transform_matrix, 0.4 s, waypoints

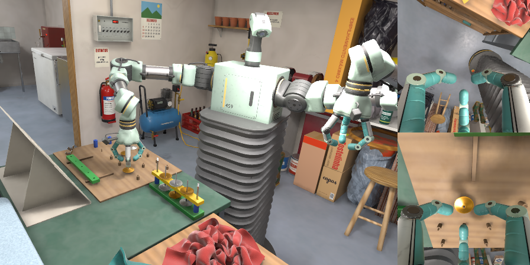R 452 -283 872, -1 0 -100, -69 -72 0, 42, tips 0 -29 132, 25 14 132, -25 15 132. L 323 421 1118, 0 0 -100, 64 -77 0, 31, tips 0 23 132, 20 -12 133, -20 -12 133. Base. Camera 1163 464 1410, -80 -49 -36, -54 84 8
right matrix: 0.721 -0.693 -0.006 0.452 -0.693 -0.721 0.002 -0.283 -0.006 0.002 -1.000 0.872; gripper: 0.042; thumb: 0.000 -0.029 0.132; index: 0.025 0.014 0.132; middle: -0.025 0.015 0.132
left matrix: 0.770 0.639 -0.001 0.323 0.639 -0.770 0.004 0.421 0.002 -0.004 -1.000 1.118; gripper: 0.031; thumb: 0.000 0.023 0.132; index: 0.020 -0.012 0.133; middle: -0.020 -0.012 0.133
base: 0.000 0.000 0.000

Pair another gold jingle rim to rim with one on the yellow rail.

right matrix: 0.721 -0.693 0.004 0.451 -0.693 -0.721 -0.002 -0.283 0.004 -0.001 -1.000 0.835; gripper: 0.041; thumb: 0.000 -0.027 0.132; index: 0.024 0.013 0.132; middle: -0.024 0.014 0.132
left matrix: 0.769 0.639 -0.001 0.324 0.639 -0.769 0.004 0.421 0.002 -0.004 -1.000 1.118
